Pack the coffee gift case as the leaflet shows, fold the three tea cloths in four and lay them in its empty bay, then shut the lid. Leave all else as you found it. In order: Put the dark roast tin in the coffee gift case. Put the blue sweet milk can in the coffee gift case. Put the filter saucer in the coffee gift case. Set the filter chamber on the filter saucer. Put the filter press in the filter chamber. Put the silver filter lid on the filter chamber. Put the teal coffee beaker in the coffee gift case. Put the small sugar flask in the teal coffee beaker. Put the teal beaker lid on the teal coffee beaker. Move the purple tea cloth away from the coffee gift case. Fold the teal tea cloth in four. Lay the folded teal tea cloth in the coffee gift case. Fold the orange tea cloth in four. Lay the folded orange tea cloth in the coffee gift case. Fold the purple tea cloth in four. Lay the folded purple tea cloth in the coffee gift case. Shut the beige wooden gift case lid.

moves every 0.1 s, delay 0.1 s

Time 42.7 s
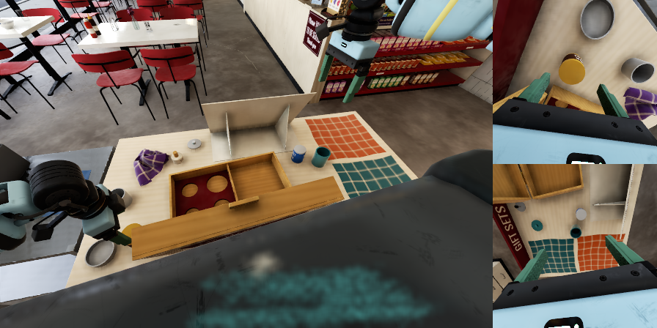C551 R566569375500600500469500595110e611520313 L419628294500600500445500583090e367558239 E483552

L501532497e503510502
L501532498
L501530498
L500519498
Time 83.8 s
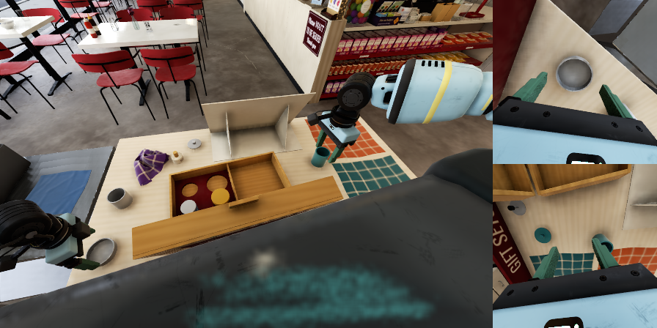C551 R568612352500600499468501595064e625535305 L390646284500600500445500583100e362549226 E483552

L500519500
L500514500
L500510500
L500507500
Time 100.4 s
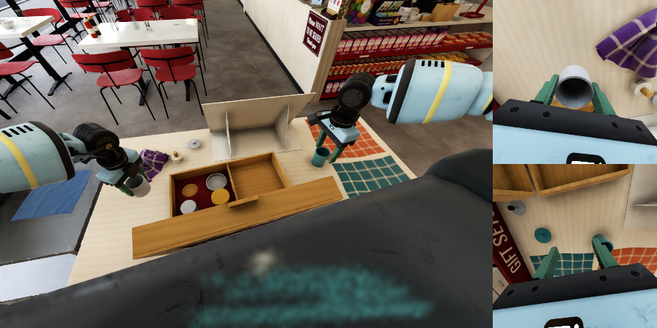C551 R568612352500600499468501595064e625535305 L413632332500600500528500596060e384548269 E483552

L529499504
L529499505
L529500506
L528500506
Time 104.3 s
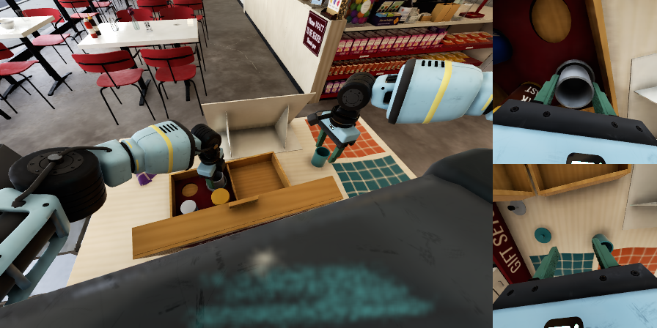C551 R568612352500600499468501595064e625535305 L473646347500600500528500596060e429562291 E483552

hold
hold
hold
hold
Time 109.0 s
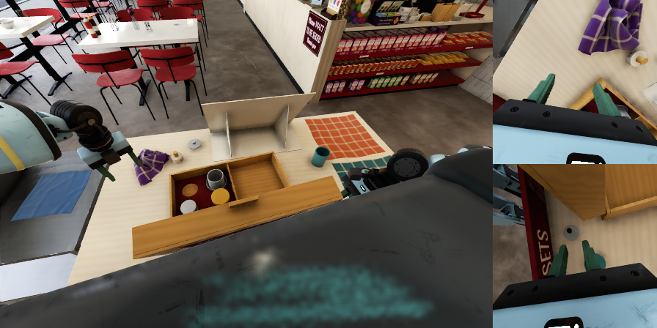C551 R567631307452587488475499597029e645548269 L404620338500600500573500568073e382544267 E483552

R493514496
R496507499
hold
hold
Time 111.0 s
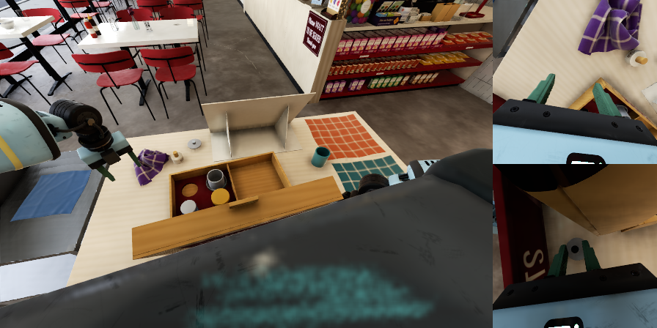C551 R557646302452587488475500597029e639551285 L405620338500600500573500568073e382543267 E483552

hold
R500500500500500500472
hold
hold
hold
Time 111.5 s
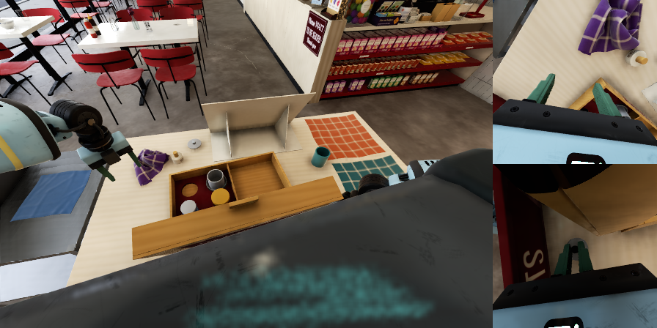C551 R557646302452587488475500597012e639551285 L405620338500600500573500568073e382543267 E483552

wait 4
R502497501
R504494501
R506490502
R507487502
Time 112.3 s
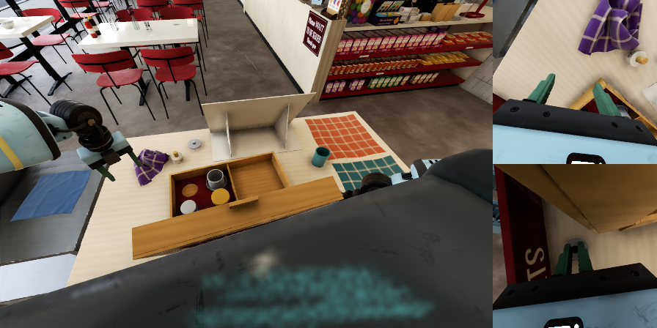C551 R558644302452587488475500597012e640550282 L405620338500600500573500568073e382543267 E483552

R509484503
R511481504
R515480507
R518480511
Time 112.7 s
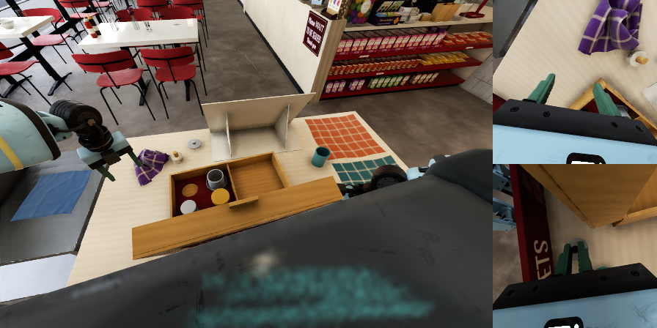C551 R563636304452587488475500597012e643547274 L405620338500600500573500568073e382543267 E483552

R521480518
R521482524
R511486530
R500491535
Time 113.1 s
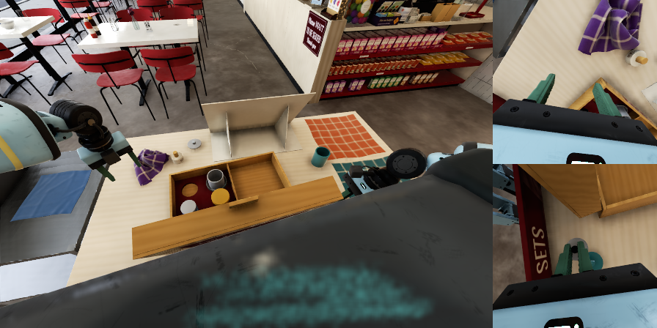C551 R571629314452587488475500597012e644546271 L405620338500600500573500568073e382543267 E483552

R493493538
R490494538
R488495536
R487495536
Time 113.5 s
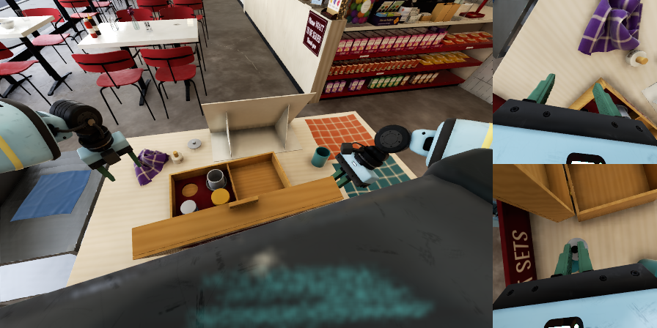C551 R567626331452587487475501597012e639547284 L405620338500600500573500568073e382543267 E483552

R482496533
R475498529e481497532
R471499525e479498531
R469499523e478500529
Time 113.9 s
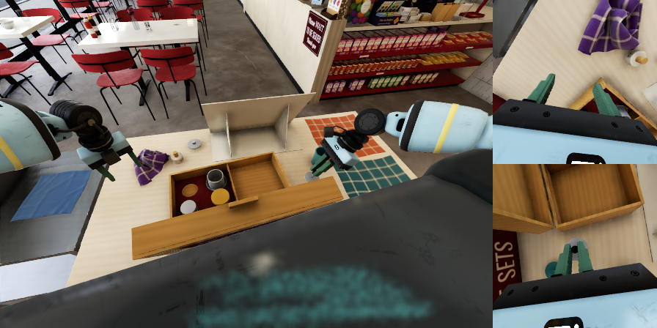C551 R557625344452587487475500597012e631547298 L405620337500600500573500568073e382543267 E483552

R468500521500500501500
R468501521
R468499522
R467499521
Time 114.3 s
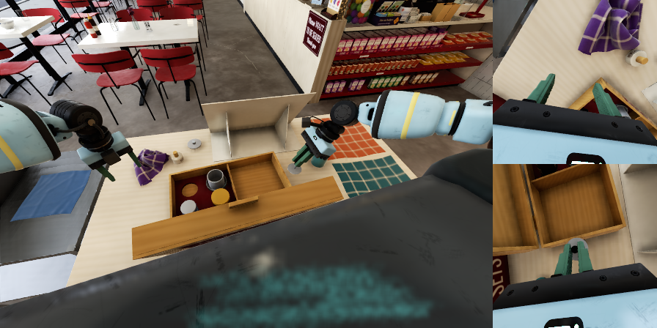C551 R543625353452587487475500597012e620548310 L405620338500600500573500568073e382543267 E483552

R466500518
R465500514e472499521
R464500507
R463500500
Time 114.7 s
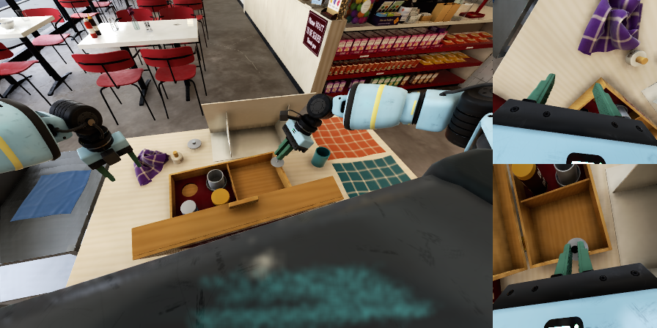C551 R528625359452587487475500597012e608548319 L405620337500600500573500568073e382543267 E483552

R461500495
R461499494
R462500494e474497512
R462500494
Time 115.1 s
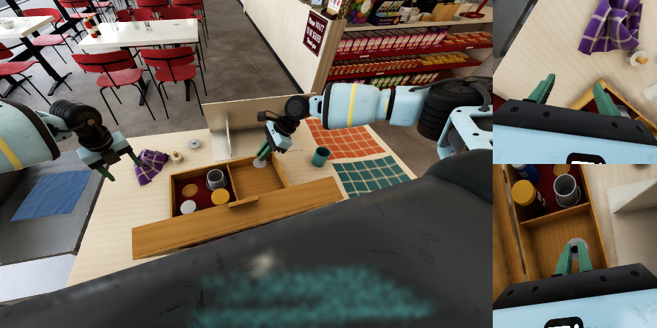C551 R511625357452587487475500597012e597549324 L405620338500600500573500568073e382543267 E483552

R462500493
R463502491
R463502490500500500500e471499509
R463502489
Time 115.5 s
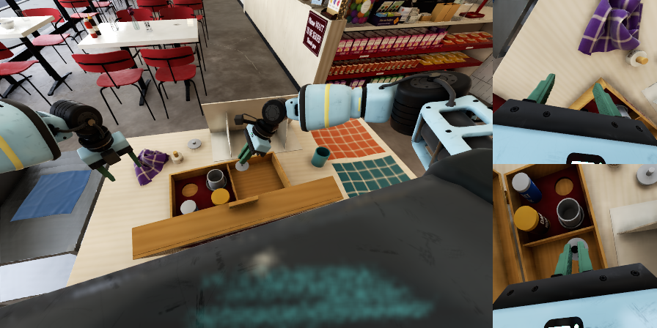C551 R494625354452587487475500597012e585549329 L405620338500600500573500568073e382543267 E483552

R466502490
R470502491
R474502492
R477502493e479499502
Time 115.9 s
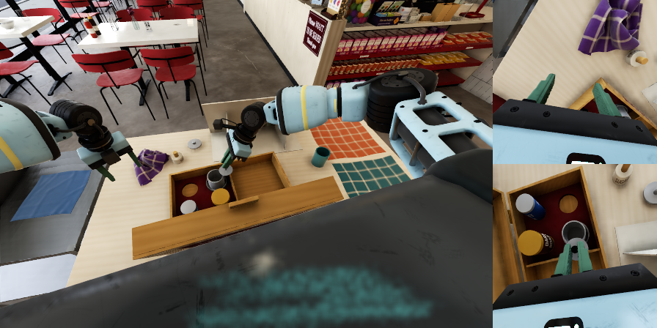C551 R479627349452587487475500597012e574549331 L405620338500600500573500568073e382543267 E483552

R481502494
R484501495
R489502496
R492500498
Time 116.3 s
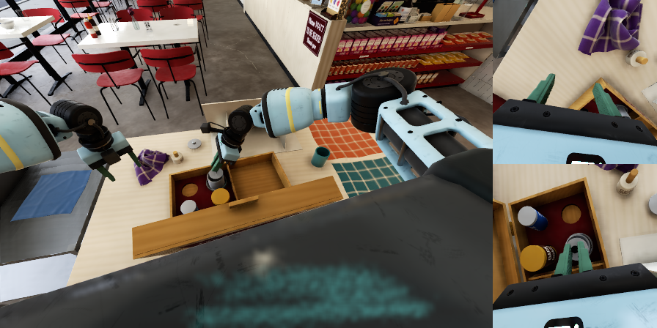C551 R473627347452587488475500597012e567550331 L405620338500600500573500568073e382543267 E483552

R496499499
hold
hold
R500500500
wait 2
R501503500
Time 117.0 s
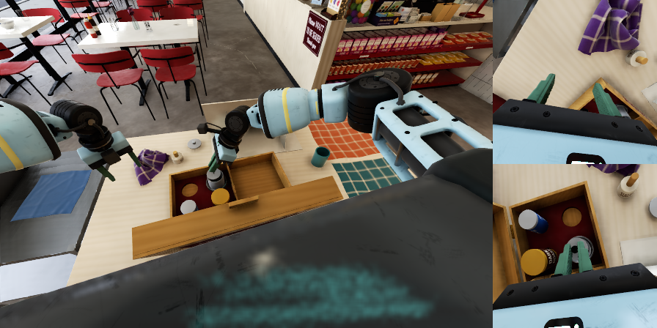C551 R472627347452587488475500597012e566550331 L405620338500600500573500568073e382543267 E483552

R502505501
R502506502
R502505502
R501504500
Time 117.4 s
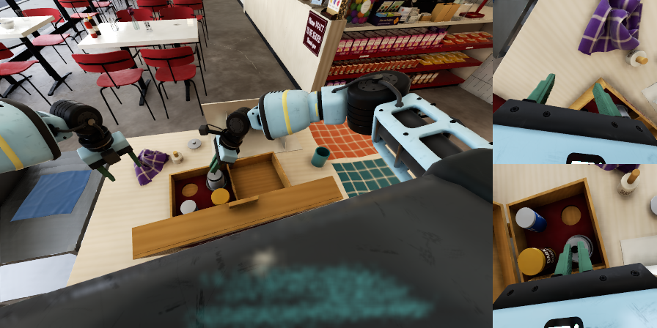C551 R473629348452587488475500597012e567551331 L405620338500600500573500568073e382543267 E483552

hold
R500500500
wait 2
R500502500
R500505500
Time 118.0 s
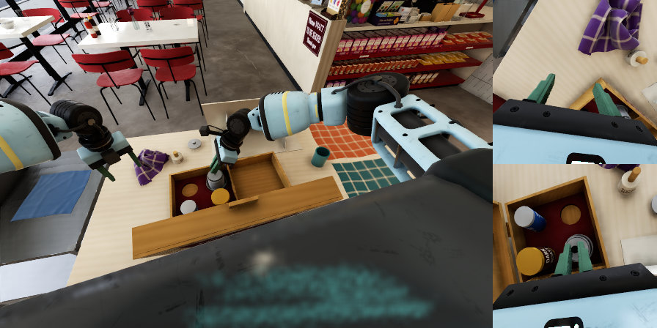C551 R473631348452587488475500597012e567552331 L405620338500600500573500568073e382543267 E483552

R500508500
R500510500
R500511500
R500512500
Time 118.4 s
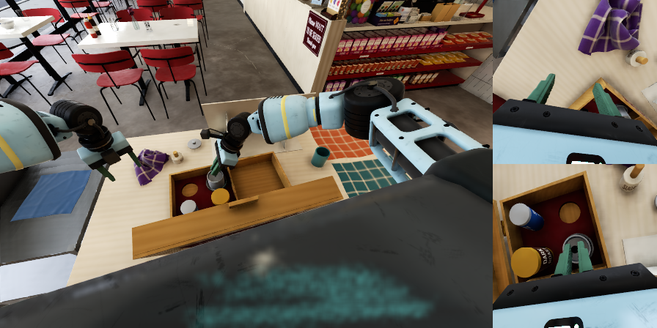C551 R473634348452587488475500597012e566555331 L405620338500600500573500568073e382543267 E483552

R500511500
R500511500e496503500
R500511500
R500510501
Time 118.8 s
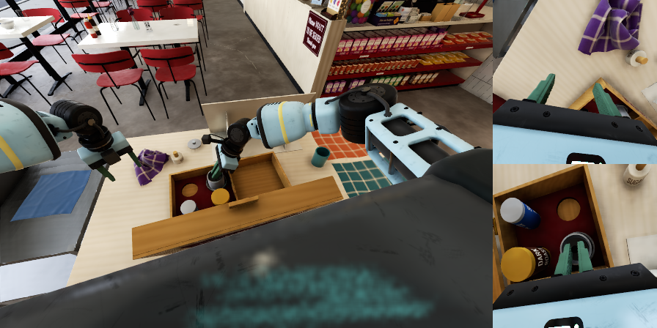C551 R473639347451587488475500597012e564557330 L405620338500600500573500568073e382543267 E483552

R501509500
R500506500
R500503500
hold
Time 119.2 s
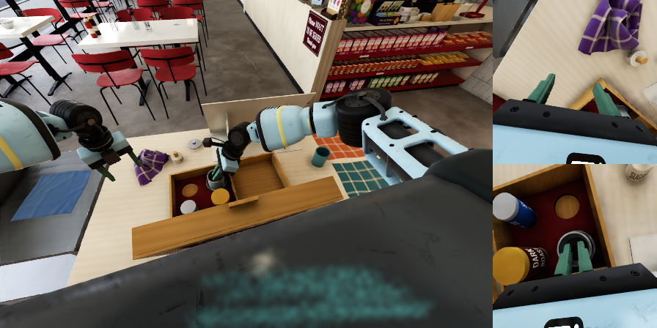C551 R473642348452587488475500597012e564559330 L405620338500600500573500568073e382543267 E483552

hold
R500501500500500500510
R500500500500500500505
hold
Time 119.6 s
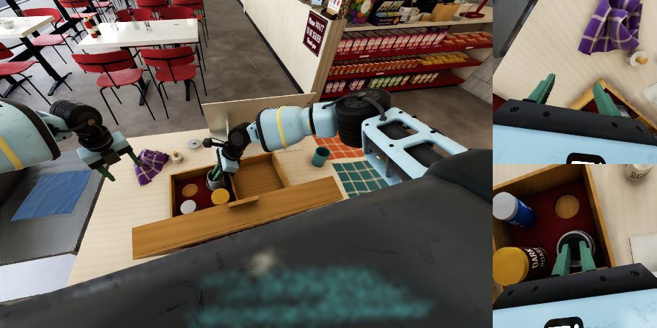C551 R473642348452587488475500597022e564559330 L405620338500600500573500568073e382543267 E483552

R500500500
hold
hold
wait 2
R500497500
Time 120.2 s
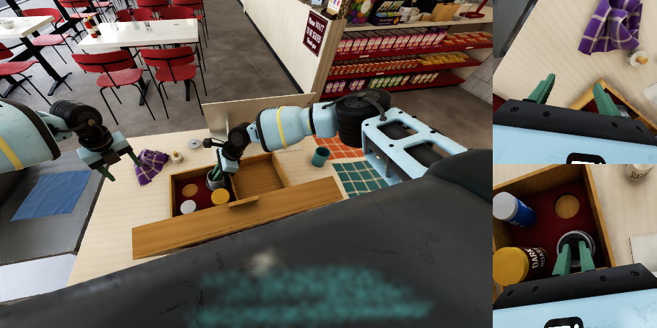C551 R473642348452587488475500597017e564559330 L405620338500600500573500568073e382543267 E483552

R500493500
R501489500
R502487500
R502486501
